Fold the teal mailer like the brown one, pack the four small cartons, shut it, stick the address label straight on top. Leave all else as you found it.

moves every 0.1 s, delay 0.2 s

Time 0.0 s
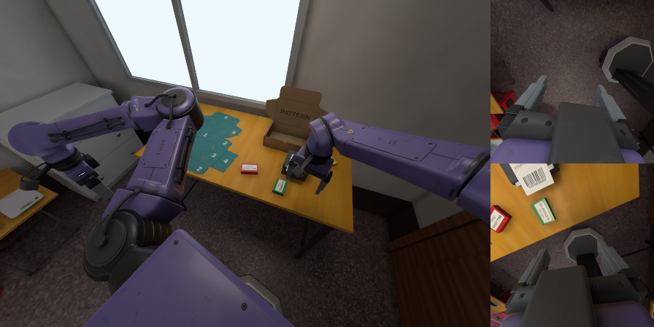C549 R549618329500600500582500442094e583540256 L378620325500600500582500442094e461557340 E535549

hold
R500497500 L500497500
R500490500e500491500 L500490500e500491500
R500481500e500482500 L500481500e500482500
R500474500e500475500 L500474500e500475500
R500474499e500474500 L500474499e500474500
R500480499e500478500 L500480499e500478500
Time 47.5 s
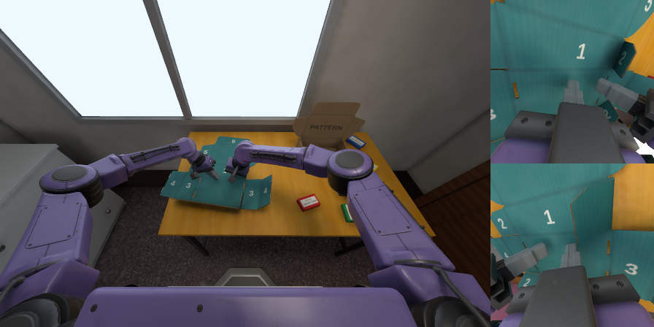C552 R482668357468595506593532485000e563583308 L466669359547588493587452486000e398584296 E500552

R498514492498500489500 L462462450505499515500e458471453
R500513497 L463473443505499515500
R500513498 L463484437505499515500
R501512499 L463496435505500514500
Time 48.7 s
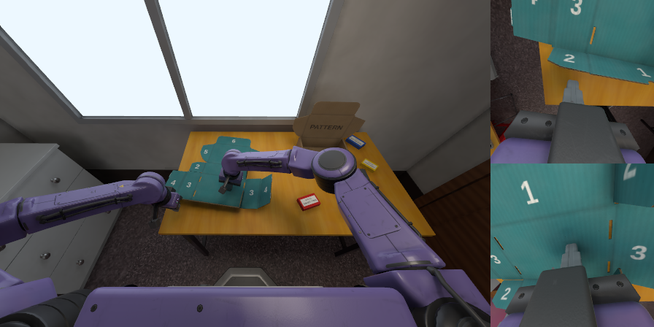C552 R481674348486599503598514484000e554583309 L430664319502599513599500485000e370573264 E500552

L484499538504501496500
L493497540499502493500
L502495541495502489500
L513494539491502488500
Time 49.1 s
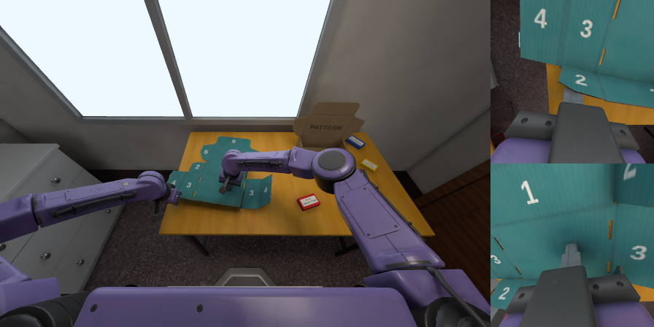C552 R481674348486599503598514484000e554583309 L425669330504598519599499484000e371574267 E500552

L522494536488501489500
L533495528486501493500
L540497520486500496500e531502542
L541501510490500498500
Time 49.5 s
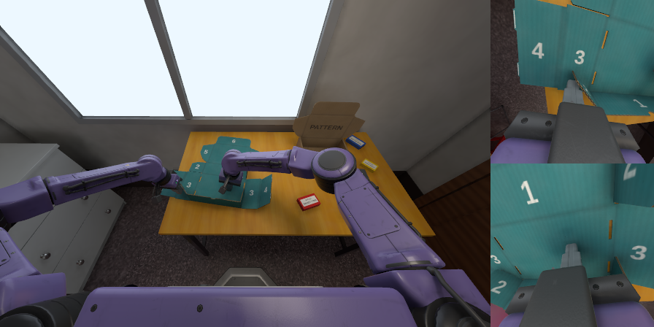C552 R481674348486599503598514484000e554583309 L427667342517598510597485483000e376573276 E500552

L537506501
L533511492
L530515485
L525516481
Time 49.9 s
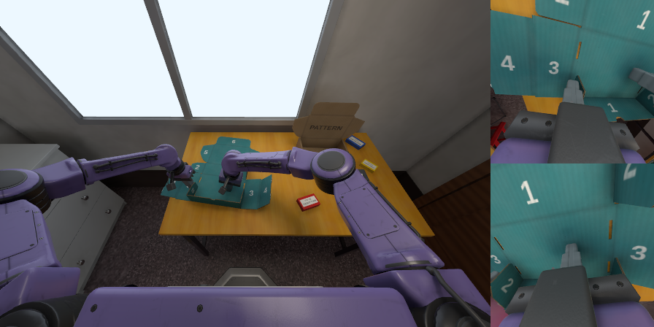C552 R480675348486599503598515484000e553583309 L440667347520598497597480485000e386574288 E500552

L518515481
L511511485
L505508490
L502505496
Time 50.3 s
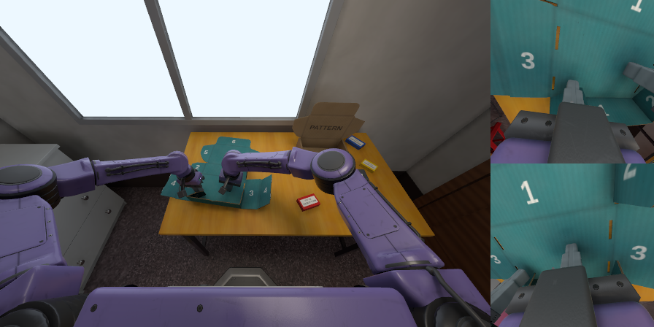C552 R480675348486599503598515484000e553583309 L449672341520598497597479485000e388575291 E500552

hold
hold
L500501501
hold
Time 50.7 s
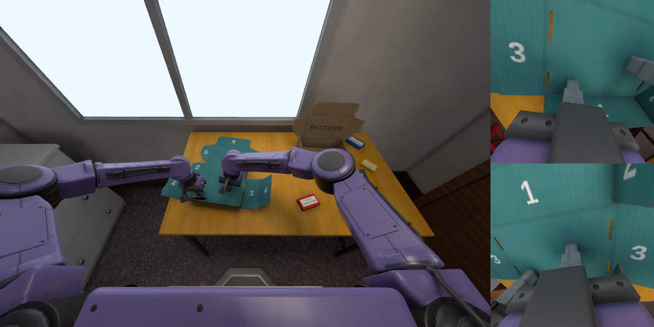C552 R480675348486599503598514484000e553583309 L451673338520598498597479485000e388575291 E500552

hold
hold
hold
L500502503
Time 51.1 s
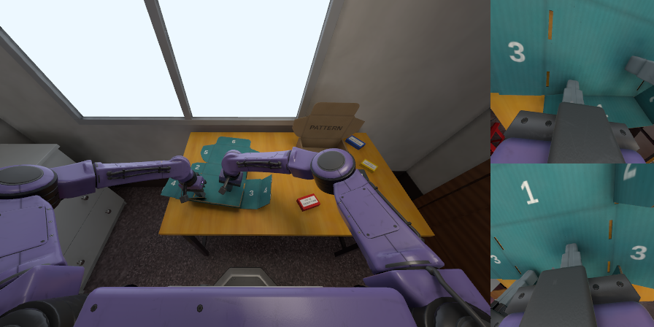C552 R480675348486599503598514484000e553583309 L451673338521598497597479485000e388575291 E500552

hold
hold
hold
hold
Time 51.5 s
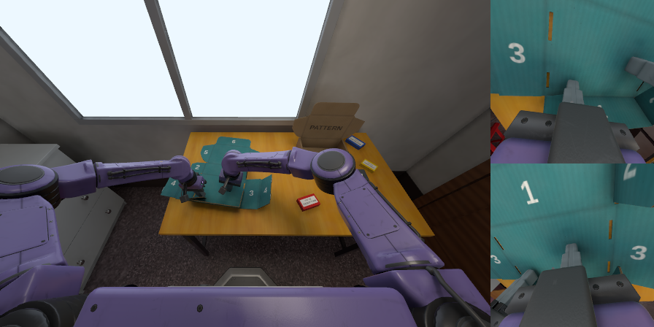C552 R480675348486599503598514484000e553583309 L451674338521598498597479485000e388575291 E500552

L501497524e509503508
Re500507499 L499492546e519506516
L488489560e519508515
L473489557499500499525
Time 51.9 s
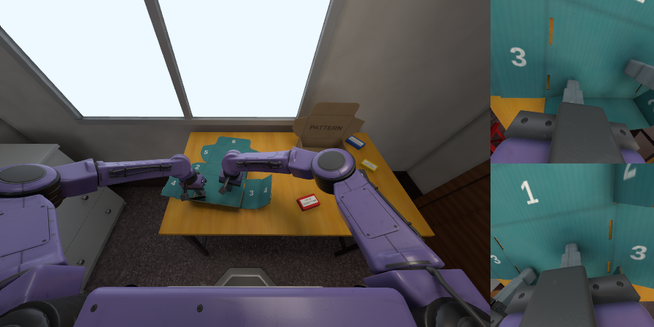C552 R481674348486599503598514484000e554583309 L451673342520598498597479485000e389575292 E500552

L455492543
L441494528500500497535
L434496513500500497500e479506482
L431497502499500496500
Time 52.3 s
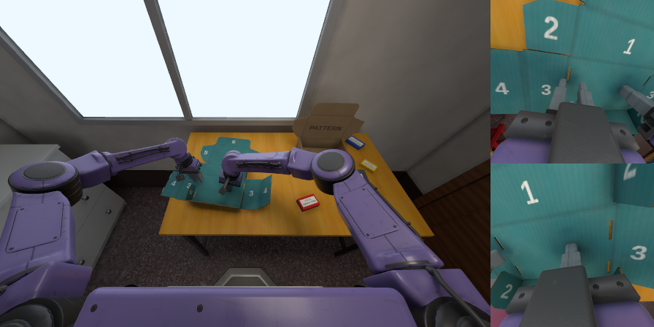C552 R480675348486599503598515484000e553584309 L441670359521598496596478485039e394578296 E500552

L431499494499500497500
L433502491499500497500
L448511492
L466520495
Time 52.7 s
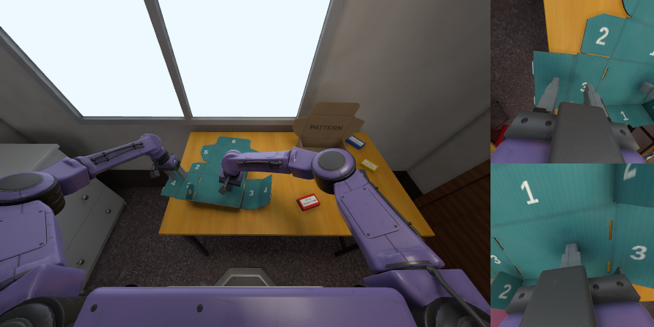C552 R481674348486599503598514484000e554583309 L421668360525597496595474485050e387579289 E500552

L484523499
L495521500
R500512499 L506514501
L513506499
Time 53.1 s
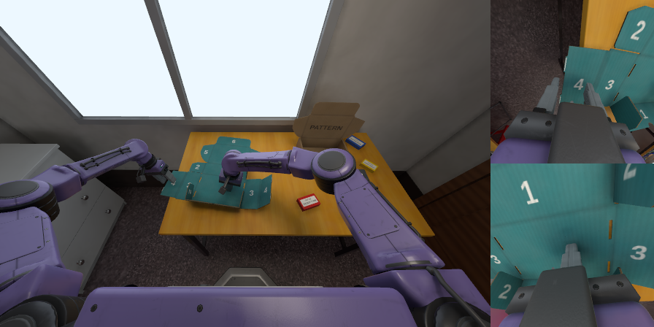C552 R481674348486599503598514484000e554583309 L407673358527596495595473485050e384582286 E500552

R499512499 L514496500500500502500e498496497
L510487500500500504500e496492497
L511479500501500506500e495486497
L517473499501500509500e496482498
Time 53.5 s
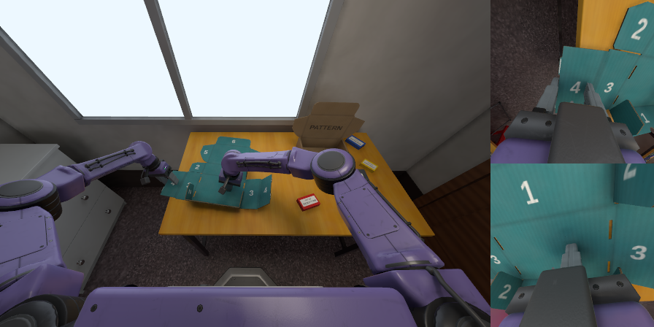C552 R480674348486599503598514484000e553583309 L409674357525597496596474485051e385582287 E500552

L526472498502500512500
L531477497502500513488
R500512499 L528491498
L518505499500500502500
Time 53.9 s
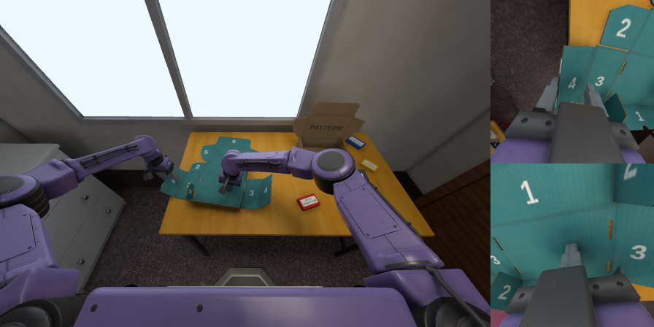C552 R481674348487599503598514484000e553583309 L414665357513599498598487485051e384576286 E500552

L507510500
L502508501
L502506501499500499460
hold
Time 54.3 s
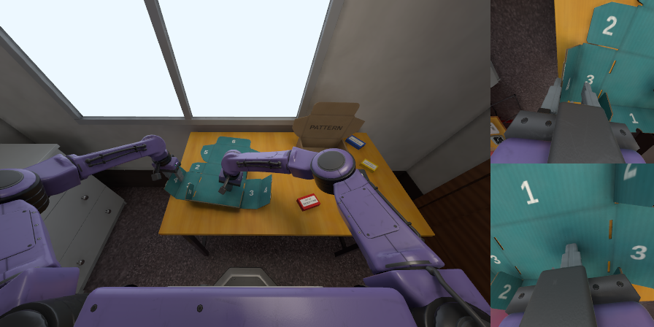C552 R481674348486599503598514484000e553583309 L419664356508600499599492485041e385574287 E500552

hold
hold
L501507501499500500500
L504496501500500503500
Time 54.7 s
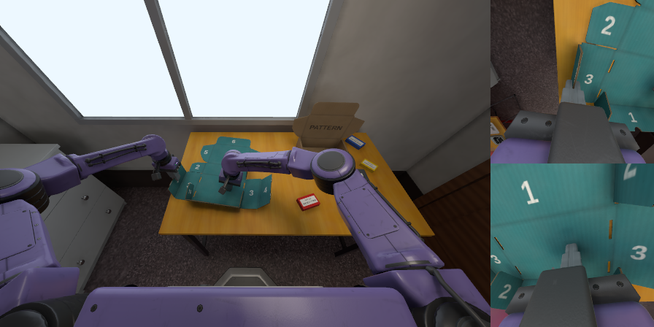C552 R480674348486599504598515484000e553583310 L419663356508600499598492485002e384573288 E500552

L509484500500500508500
L518471499501500513500
L526465498501500517500e516476513
L531469497502500517500e521476516
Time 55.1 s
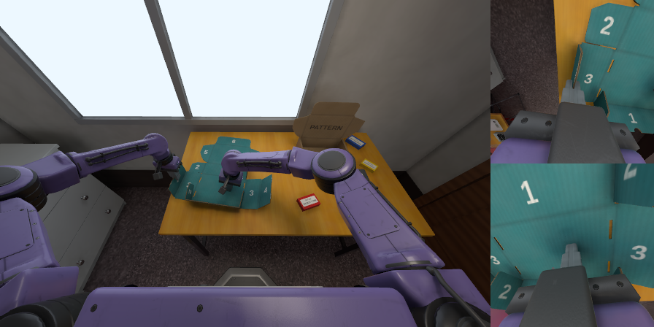C552 R481674348486599503598514484000e554583309 L421660355501600500599499485002e385572288 E500552

L531477497501500514500e522481516
L525487498501500510500
L517495500500500506500
L510500501
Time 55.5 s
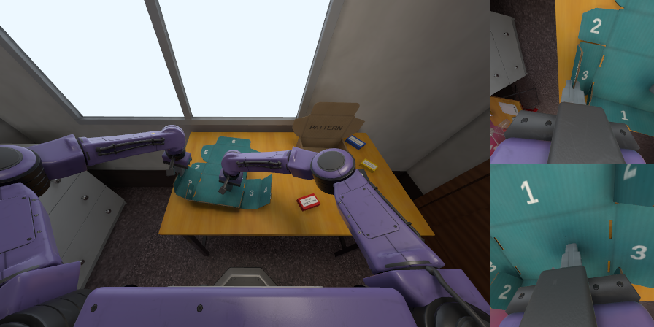C552 R481674348486599503598514484000e553583309 L428650354481598503597519485002e392563293 E500552

L506503501499500499516
L504504502
hold
hold
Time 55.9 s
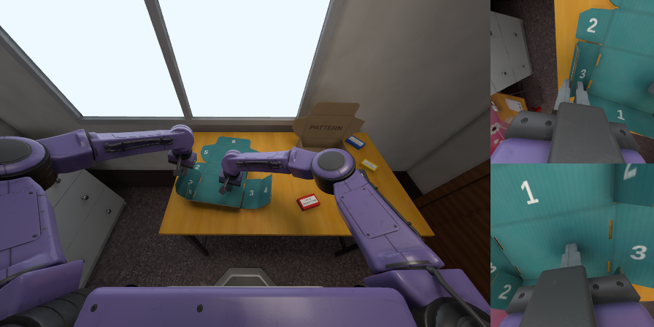C552 R481674348486599503598514484000e553583309 L432648354474597504595526485018e396560295 E500552

L500500503500500499532
L499497511
L499495523500500499500
L499498538499500495500
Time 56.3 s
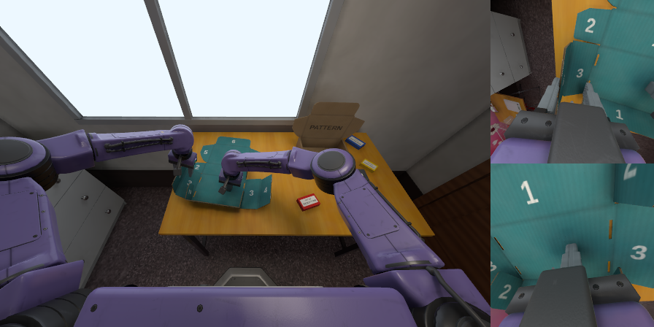C552 R480674348486599503598514484000e553583309 L433649354476597503596525485050e396561295 E500552

L499505549498500490500e517520515
L498513555498500487500e521528517
L498520555498500486500e527536519
L499532545498500486500
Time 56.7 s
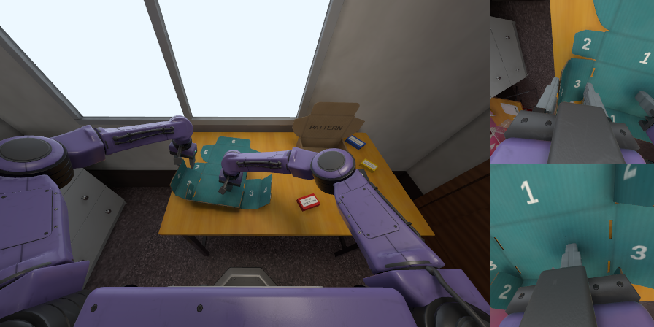C552 R480674348486599503598514484000e553583309 L432648366482598502597518485050e400563299 E500552

L500544532499500485500
L500551518499500487500
L499549509500500490500
L500534504500500494500
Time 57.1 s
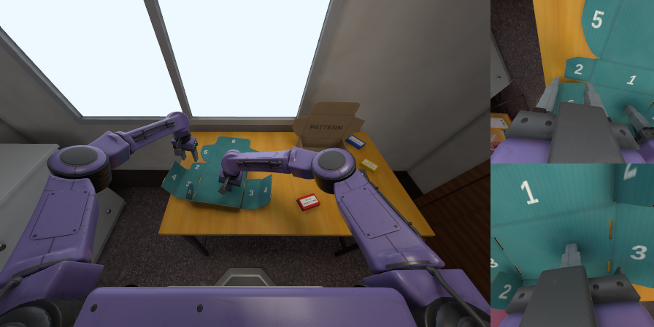C552 R480674348486599503598514484000e553583309 L432656379497600499599503485050e409576304 E500552

L500519502
hold
L500503502
hold
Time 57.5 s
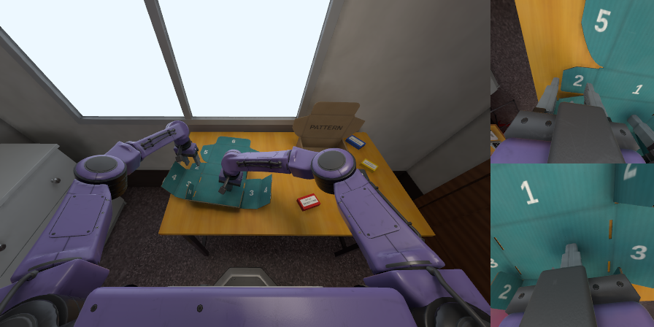C552 R480674348486599503598514484000e553583309 L432669381507600498599493485050e414585305 E500552

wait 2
L499511502
L498519502
L498521502
L500516501
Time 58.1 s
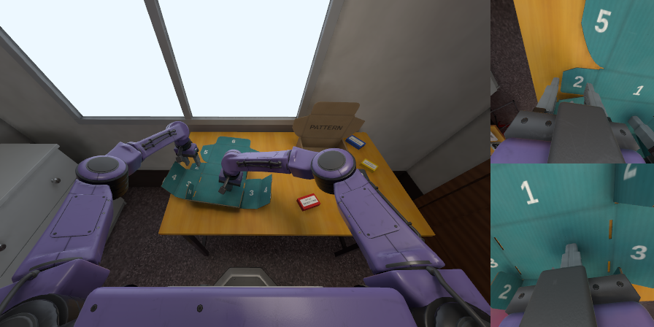C552 R480674348486599503598514484000e553583309 L432670382506600499599493485050e414585306 E500552

L503509501
L506505500
L508503500
L509502500
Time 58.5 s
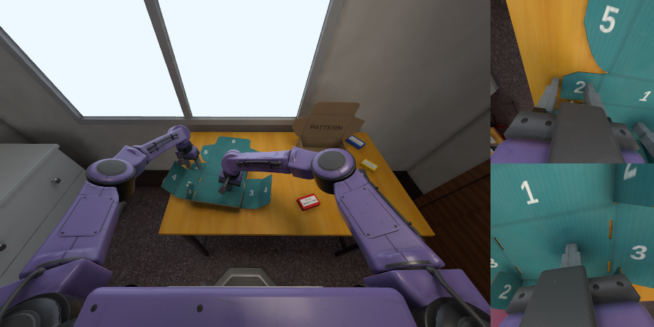C552 R480674348486599503598514484000e553583309 L432674382506600499599494485051e416588306 E500552

L506499500
L504494500
L505487500
L508480500e490488497
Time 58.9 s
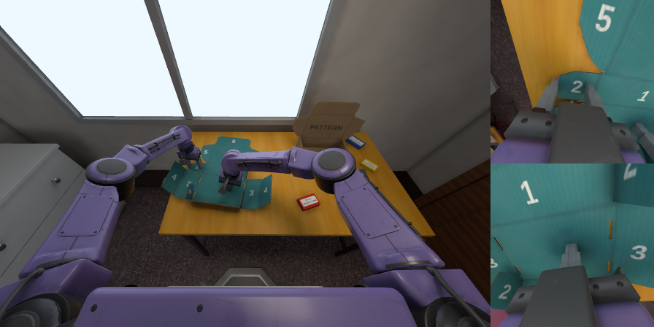C552 R481674348486599503598514484000e554583309 L434674381505600499599494485051e417588306 E500552

L513475499
L518473499
L526473498
L532476497
